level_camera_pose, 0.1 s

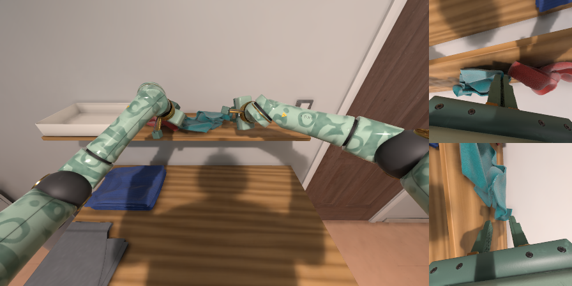R 73 274 581, -31 45 84, -16 -89 42, 32. L -144 305 562, 14 73 66, -89 -20 41, 3. Base. Head 0 36. Camera 1526, 0 58 81, 100 0 0
R518568395469545584484411542032 L464576390514573566411480541003 B500500500 E500500

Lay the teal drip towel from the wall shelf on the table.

R516568394470545584484411542032 L464576391521572566417477551001
